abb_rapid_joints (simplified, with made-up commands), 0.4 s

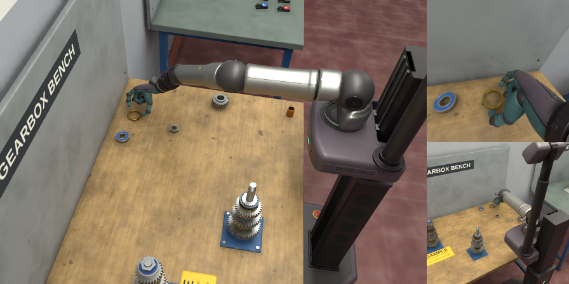R joints 2 94 -47 51 -55 -40 130, 772 -168 28, 26 46 -85, 86 -50 0, 41, tips 15 9 117, 15 85 118, 6 44 75, -10 40 66, -21 39 60. Torso joints 804. Base. Camera 389 967 1236, 4 -65 -76, -99 -14 6
MoveAbsJ [2.1,93.7,-46.6,50.7,-54.9,-39.5,130.4], v10, fine, tool0;
g_MoveTo 40.9;
Set_thumb [14.8,8.5,116.9];
Set_index [15.1,85.2,117.8];
Set_middle [6.4,43.6,74.5];
Set_ring [-10.3,40.0,66.3];
Set_little [-21.4,38.9,59.7];
Set_torso [804.4];
Set_base [0.0,0.0,0.0];

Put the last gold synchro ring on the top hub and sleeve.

MoveAbsJ [2.2,96.2,-45.7,47.3,-54.3,-37.1,130.6], v60, fine, tool0;
g_MoveTo 41.4;
Set_thumb [14.5,8.7,117.4];
Set_index [14.9,85.2,118.4];
Set_middle [6.4,43.6,74.6];
Set_ring [-10.4,40.0,66.5];
Set_little [-21.1,38.9,59.9];
